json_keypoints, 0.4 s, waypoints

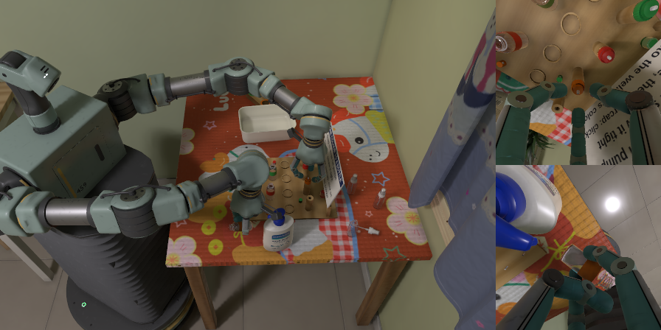R 518 128 126, -7 -10 -99, -59 -80 12, 29, tips 0 28 102, 18 5 151, -19 6 152. L 601 388 112, 0 0 -100, -13 99 0, 33, tips 0 24 147, 21 -12 146, -21 -12 147. Base. Camera 836 -369 1102, -33 54 -77, 87 48 -3
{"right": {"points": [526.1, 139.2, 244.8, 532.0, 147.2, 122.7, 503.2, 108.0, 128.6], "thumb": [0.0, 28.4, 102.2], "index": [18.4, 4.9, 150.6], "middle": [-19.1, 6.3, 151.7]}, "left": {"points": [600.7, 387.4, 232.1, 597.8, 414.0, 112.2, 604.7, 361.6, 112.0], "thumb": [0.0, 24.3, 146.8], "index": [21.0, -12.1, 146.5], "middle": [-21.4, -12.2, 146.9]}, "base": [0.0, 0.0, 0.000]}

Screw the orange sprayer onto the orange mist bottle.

{"right": {"points": [493.5, 145.3, 239.9, 509.5, 150.8, 119.8, 506.9, 116.6, 122.9], "thumb": [0.0, 28.3, 102.3], "index": [-0.1, 2.4, 143.6], "middle": [-0.4, 2.0, 144.3]}, "left": {"points": [600.7, 387.3, 232.1, 597.9, 413.7, 112.2, 604.7, 361.7, 112.0], "thumb": [0.0, 23.8, 146.6], "index": [21.2, -12.1, 146.4], "middle": [-20.7, -11.9, 146.6]}, "base": [-0.1, 0.1, 0.000]}
